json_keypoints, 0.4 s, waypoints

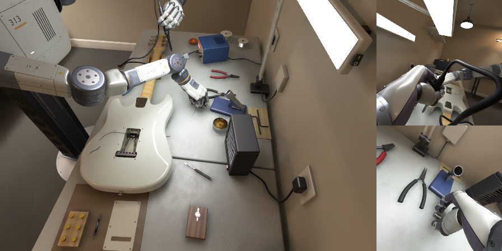R 639 164 15, 0 0 -100, 100 -5 0, 28, tips 15 25 124, 23 68 125, 6 69 125, -10 40 66, -21 39 60. L 433 302 288, -37 -82 -44, -70 56 -45, 0, tips 16 -41 122, 21 -51 124, 4 -52 123, -13 -60 120, -28 -51 108. Base. Camera 806 -482 716, -19 58 -79, 95 31 0
{"right": {"points": [639.8, 163.7, 134.7, 615.2, 165.4, 14.8, 663.5, 163.1, 14.6], "thumb": [15.1, 25.2, 124.3], "index": [23.4, 68.4, 125.4], "middle": [6.0, 68.6, 125.1], "ring": [-9.6, 39.9, 66.0], "little": [-21.3, 39.1, 59.7]}, "left": {"points": [477.4, 400.1, 340.8, 426.3, 307.3, 283.6, 440.2, 296.2, 292.6], "thumb": [15.8, -41.2, 122.3], "index": [20.7, -50.8, 124.1], "middle": [4.3, -52.5, 123.3], "ring": [-13.3, -60.0, 119.5], "little": [-27.9, -50.9, 107.6]}, "base": [0.0, 0.0, 0.000]}

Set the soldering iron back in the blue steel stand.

{"right": {"points": [639.5, 163.5, 134.6, 620.1, 164.8, 14.7, 658.0, 163.4, 14.5], "thumb": [15.1, 30.2, 124.3], "index": [23.4, 63.5, 125.4], "middle": [6.0, 63.6, 125.1], "ring": [-9.6, 39.9, 66.1], "little": [-21.0, 39.1, 59.1]}, "left": {"points": [477.0, 400.2, 341.5, 426.3, 307.3, 284.1, 440.3, 296.2, 293.2], "thumb": [18.9, -77.2, 102.2], "index": [18.9, -26.6, 111.1], "middle": [4.9, -42.5, 116.6], "ring": [-11.0, -50.7, 115.9], "little": [-26.1, -50.8, 107.6]}, "base": [0.0, -0.1, 0.000]}
